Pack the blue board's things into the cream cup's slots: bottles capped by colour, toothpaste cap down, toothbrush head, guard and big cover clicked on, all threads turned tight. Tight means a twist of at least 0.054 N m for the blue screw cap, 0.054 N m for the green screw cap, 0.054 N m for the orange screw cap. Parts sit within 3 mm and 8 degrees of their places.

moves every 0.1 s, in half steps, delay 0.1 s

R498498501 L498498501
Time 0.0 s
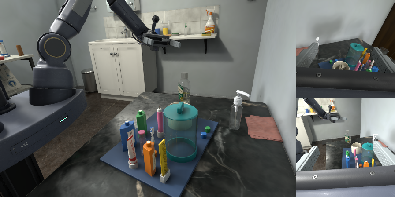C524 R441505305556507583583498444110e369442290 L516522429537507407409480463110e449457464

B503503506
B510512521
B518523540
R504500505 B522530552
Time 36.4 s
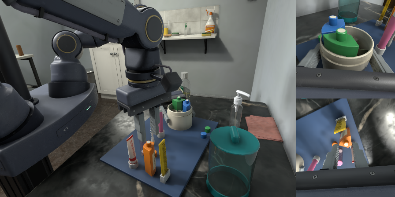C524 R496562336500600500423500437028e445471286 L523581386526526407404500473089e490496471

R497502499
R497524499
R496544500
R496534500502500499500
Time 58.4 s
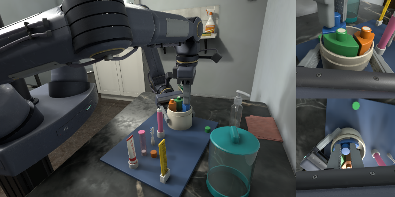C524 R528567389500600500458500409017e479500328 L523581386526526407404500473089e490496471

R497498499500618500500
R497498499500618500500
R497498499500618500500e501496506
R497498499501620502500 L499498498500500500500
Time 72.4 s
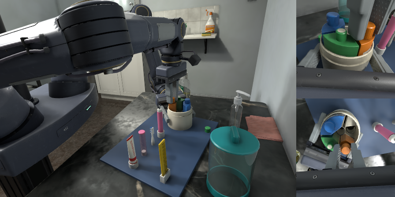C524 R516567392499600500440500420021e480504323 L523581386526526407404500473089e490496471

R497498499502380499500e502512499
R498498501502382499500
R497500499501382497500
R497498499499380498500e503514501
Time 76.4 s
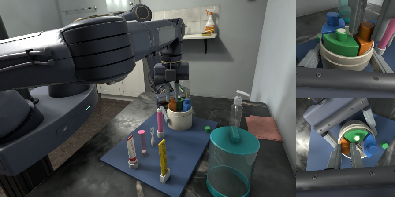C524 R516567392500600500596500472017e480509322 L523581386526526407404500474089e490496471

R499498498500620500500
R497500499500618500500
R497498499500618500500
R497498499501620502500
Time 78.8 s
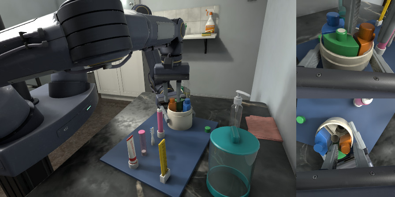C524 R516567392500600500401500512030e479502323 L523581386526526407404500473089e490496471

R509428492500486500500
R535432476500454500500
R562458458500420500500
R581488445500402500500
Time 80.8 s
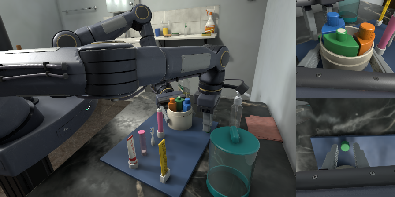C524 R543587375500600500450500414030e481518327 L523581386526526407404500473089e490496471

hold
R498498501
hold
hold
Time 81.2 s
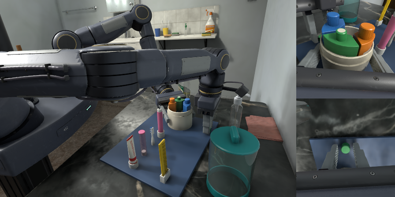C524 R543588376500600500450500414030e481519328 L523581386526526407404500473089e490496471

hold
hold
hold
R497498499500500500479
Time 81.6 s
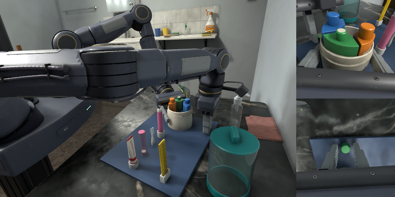C524 R543588376500600500450500414030e481519328 L523581386526526407404500473089e490496471

hold
hold
hold
hold
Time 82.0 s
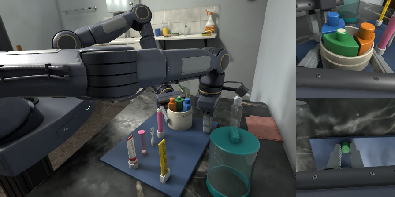C524 R543588376500600500450500414017e481519328 L523581386526526407404500473089e490496471

hold
R498476501
R498440501
R496408502500496500500
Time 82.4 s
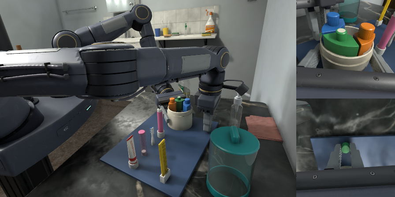C524 R543585376500600500450500414017e481519328 L523581386526526407404500473089e490496471

R496394500500490500500
R493394503500474500500
R489396509500448500500
R483420516498424501500
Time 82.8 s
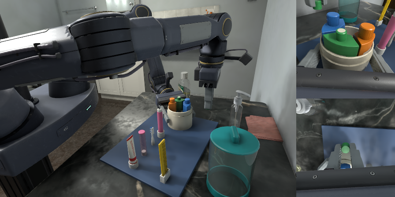C524 R543564377500600500462500408017e481508327 L523581386526526407404500473089e490496471

R479448518498408501500
R478472518500400500500
R479486518501398502500
R479492518501396502500
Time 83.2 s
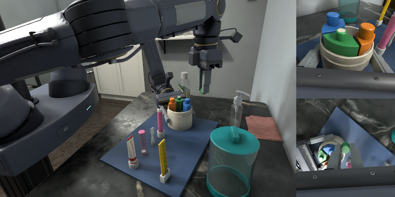C524 R539554380500600500527500404017e480502329 L523581386526526407404500473089e490496471

R478494520500396500500e500508500
R478494518502396499500
R478494518500396500500
R479494518501396502500
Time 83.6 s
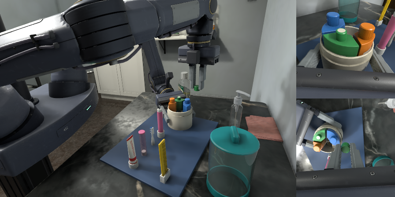C524 R535553384500600500585500447017e480502329 L523581386526526407404500473089e490496471

R478492520501396502500
R478494518500394500500
R478494518500394500500
R479494518500396500500
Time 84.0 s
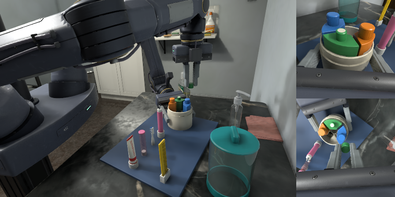C524 R531552389500600500598500519017e480502330 L523581386526526407404500473089e490496471

R478492520500396500500e501504508
R478492520500396500500e501506508
R478494520500396500500e501504508
R479494518501398502500e501502508
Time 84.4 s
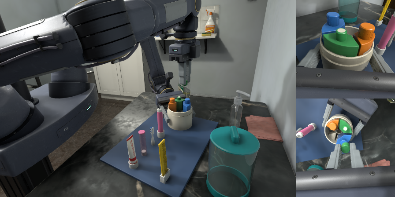C524 R527550393500600499560501580017e480502331 L523581386526526407404500473089e490496471

R478496518501394502500e501504508
R482514514500416500500e504516505
R487546510500444500500
R494554502500474500500
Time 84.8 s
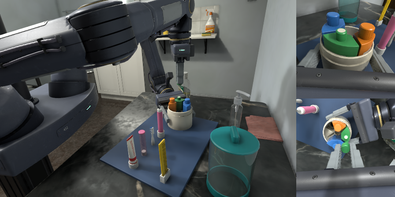C524 R523552397500600499498501600017e481503332 L523581386526526407404500473089e490496471

R497532499500490500500
R497506499
hold
hold
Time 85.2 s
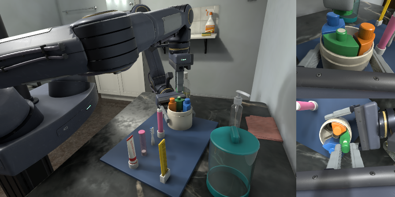C524 R523558397500600499491501600017e481507331 L523581386526526407404500473089e490496471

R498506496
R498516496501500497500
R498524496
R499524498
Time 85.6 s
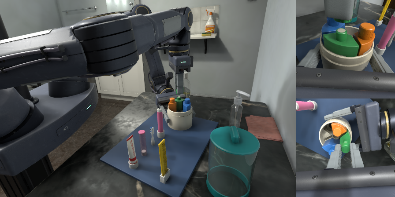C524 R523561397501600500491500600017e481508331 L523581386526526407404500473089e490496471

R497522499
R497518499
R497510499
hold
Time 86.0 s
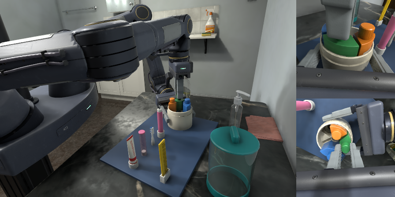C524 R523565397501600500491500600017e481510330 L523581386526526407404500473089e490496471

hold
R497500499500546500500
R497500499500594500500
R497502499502618499500e500502500
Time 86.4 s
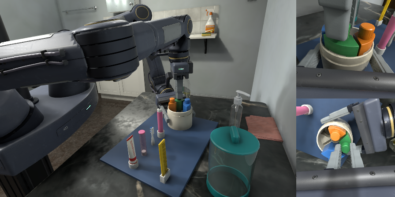C524 R523565396501600499511501599017e481510330 L523581386526526407404500473089e490496471

R497502499502620499500
R497502499502622499500 L497498499
R497500499502618499500e500500500
R498500501502618499500
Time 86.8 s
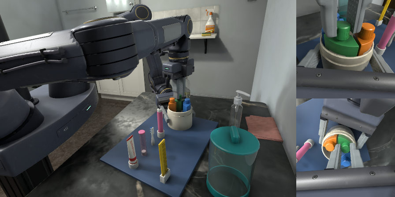C524 R523565396500600499582500557017e481509330 L523581386526526407404500473089e490496471

R498502501502622499500
R498500501502622499500e499498498
R497500499502620499500
R497502499502620499500
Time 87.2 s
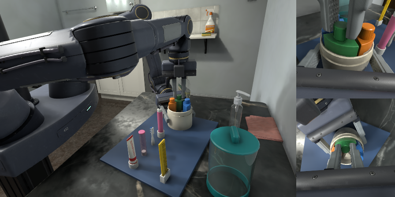C524 R523565396500600500597500476017e481509330 L523581386526526407404500474089e489496471

R497502499500618500500e501502502
R497502499500618500500
R497502499502618499500
R497502499502618499500
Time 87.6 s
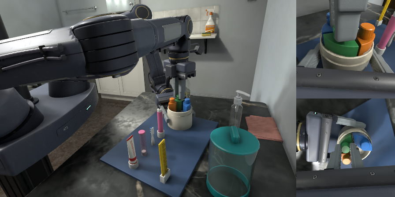C524 R523565396500600500546500411017e481508330 L523581386526526407404500474089e490496471

R498502501500620500500e499500503
R498502501500620500500
R498502501502620499500
R497502499502618499500
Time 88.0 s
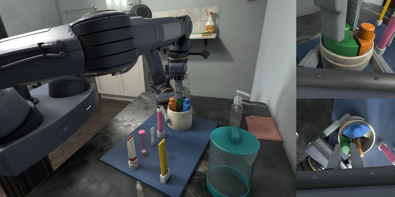C524 R523565397501600499464500407017e481507330 L523581386526526407404500474089e490496471

R497502499502620499500e500498500
R497502499502620499500
R497502499502616499500
R497502499501618502500e499496503
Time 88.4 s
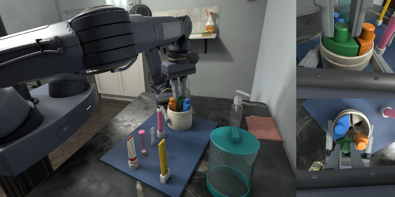C524 R523566397501600500406501466017e481506330 L523581386526526407404500474089e490496471

R497502499501610502500
R497500499500572500500
hold
hold
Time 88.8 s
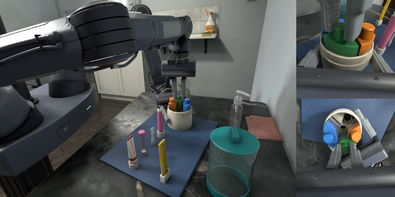C524 R523566397501600499404501528017e481504330 L523581386526526407404500474089e490496471

hold
R497500499500500500510
R497500499500500500504
hold
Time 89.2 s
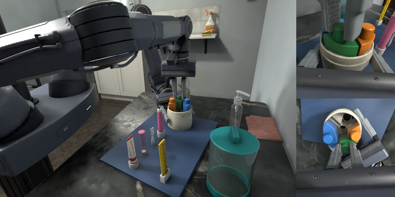C524 R523566397501600499404501529017e481504330 L523581386526526407404500474089e490496471

hold
hold
hold
hold
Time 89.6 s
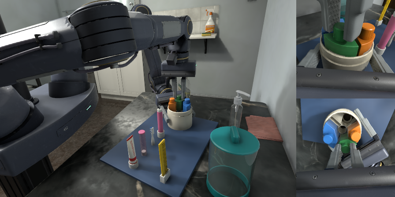C524 R523566397500600499404501529018e481504331 L523581386526526407404500474089e490496471

hold
R499490498
R497478499
R498474501502474499500
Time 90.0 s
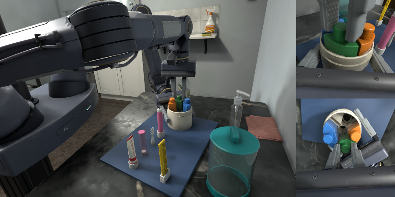C524 R523565396500600499404501529021e481504331 L523581386526526407404500473089e490496471

R498484501500430500500e500504500
R499494498500396500500e501512497
R497500497500384500500
R497498499500380500500
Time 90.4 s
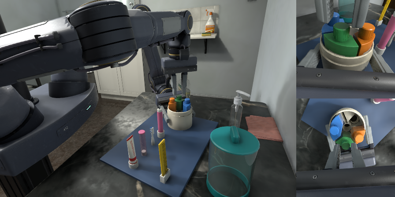C524 R523562397500600500403500477021e481504330 L523581386526526407404500473089e490496471

R497498499499382498500e503512501
R499498498499380498500
R499500498500382500500
R499498498498380501500
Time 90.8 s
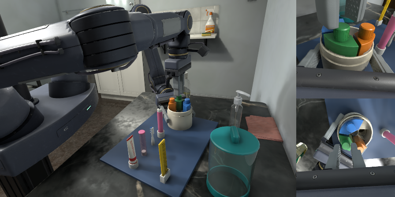C524 R523562397501600500453500412021e481505330 L523581386526526407404500473089e490496471

R497500499500380500500
R497498499500382500500e503514501
R497498499500382500500
R497498499500384500500
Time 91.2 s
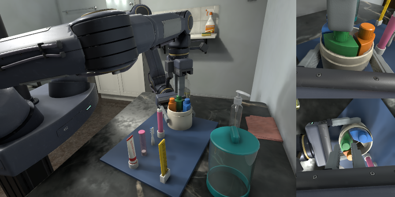C524 R523562397500600500536500407021e481507330 L523581386526526407404500473089e490496471

R498500496500382500500
R499500498500382500500
R497498499500382500500
R497498499499380498500e500508500
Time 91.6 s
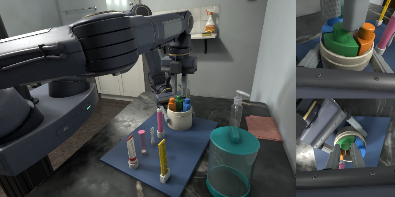C524 R523562397500600500594500465021e481507330 L523581386526526407404500473089e490496471

R497498499499382498500
R497500499500380500500
R497496499500382500500
R497498499500380500500
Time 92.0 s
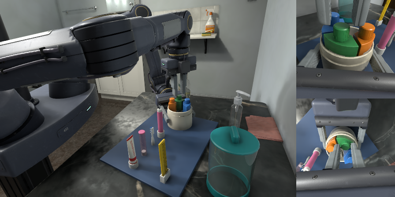C524 R523562397500600500588500548021e481508330 L523581386526526407404500473089e489496471

R499498498500382500500e503512503
R499498498498382501500
R499500498498384501500
R497506499500408500500
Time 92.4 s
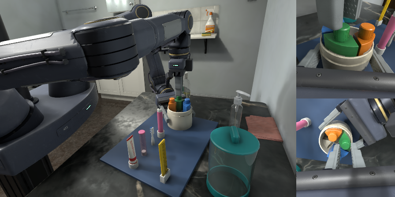C524 R523562396500600500522500598021e481510330 L523581386526526407404500473089e490496471

R497518499500452500500
R497522499500486500500
R498514501
hold
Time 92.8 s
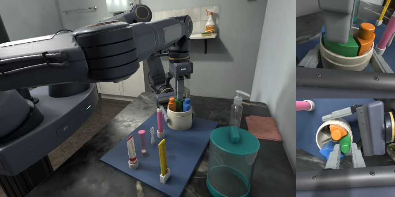C524 R523566397500600500490500600021e481511330 L523581386526526407404500473089e490496471

hold
hold
R497498499500500500488
hold
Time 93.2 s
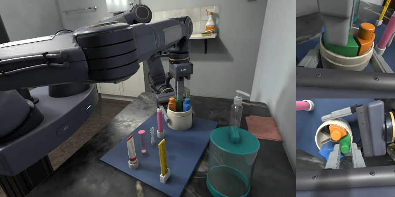C524 R523566397500600500491500600021e482511330 L523581386526526407404500473089e490496471

hold
hold
hold
hold
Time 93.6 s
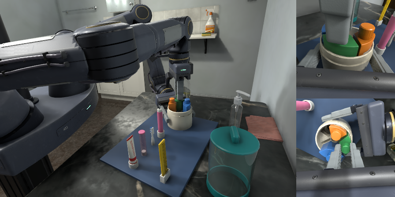C524 R523566397500600500490500600017e482511330 L523581386526526407404500473089e490496471

R497498499499526498500
R499498498501570497500
R499498498502604499500e499502498
R497498499503616501500
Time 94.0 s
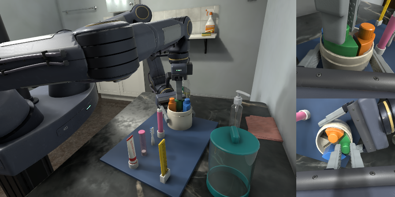C524 R523566397501600499522500598017e481511330 L523581386526526407404500473089e490496471

R497498499500620500500
R497498499500620500500e501500502
R497498499502620499500
R497498499502620499500
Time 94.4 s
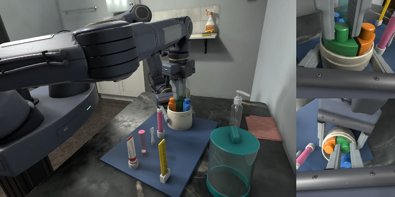C524 R523566397500600499587500548017e481510330 L523581386526526407404500473089e490496471

R497498499500620500500e498498501
R497498499500620500500
R497498499502618499500
R497498499502616499500e503502501
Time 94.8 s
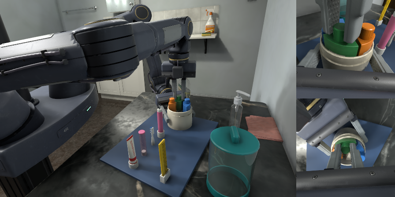C524 R523566397500600499594500465017e481510330 L523581386526526407404500473089e489496471

R497498499502618499500
R497498499502620499500
R497498499500620500500
R500498500500620500500e500500504
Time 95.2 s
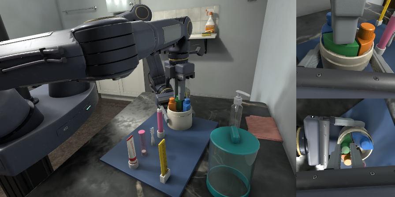C524 R523566397501600500537500407017e481509330 L523581386526526407404500473089e490496471

R498498501502620499500
R497498499502620499500
R497498499502618499500
R497498499500618500500e499498503
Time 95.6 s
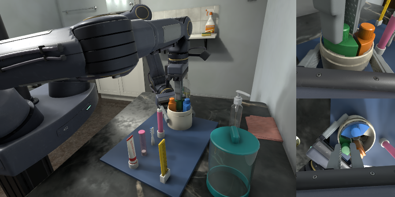C524 R523566397501600500453500412017e481508330 L523581386526526407404500473089e490496471

R497498499500618500500
R497498499502620499500
R497498499502618499500
R499498498502620499500e501498502
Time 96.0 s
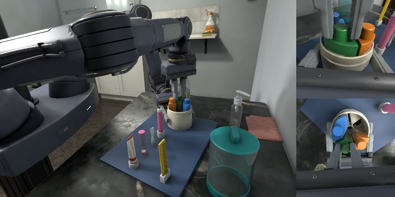C524 R523566397501600500403501475017e481507330 L523581386525526407404500474089e489496471

R499498498501596502500
R499498498500550500500
hold
hold
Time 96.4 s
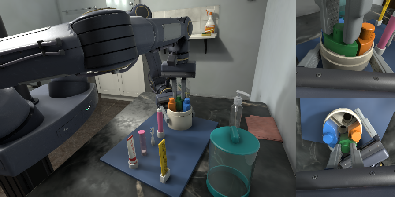C524 R523566397501600500404501528017e481507330 L523581386525526407404500474089e490496471

hold
hold
hold
R498498496
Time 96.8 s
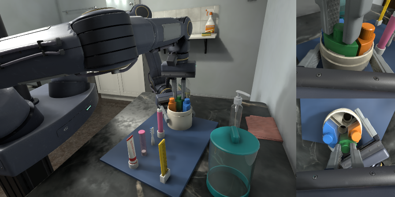C524 R523566397501600500404501528017e481506330 L523581386526526407404500474089e490496471

hold
hold
hold
hold
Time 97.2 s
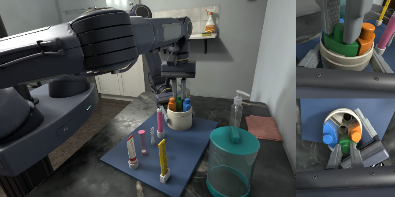C524 R523566397501600500404501528017e481506330 L523581386526526407404500474089e490496471

hold
hold
hold
hold
